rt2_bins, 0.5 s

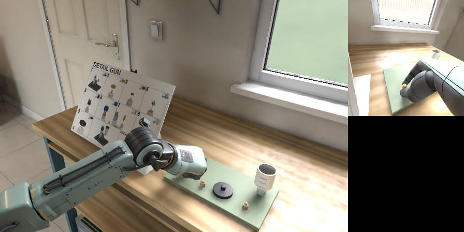R 539 -48 43, 28 37 -89, 83 -56 3, 0, tips 19 42 149, 22 68 150, 8 52 82, -13 48 73. Camera 85 -442 565, 62 61 -49, 71 -71 2

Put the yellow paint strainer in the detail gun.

0 128 128 145 128 128 128 255 128 128 128 128 128 128 128 128 125 128 129 126
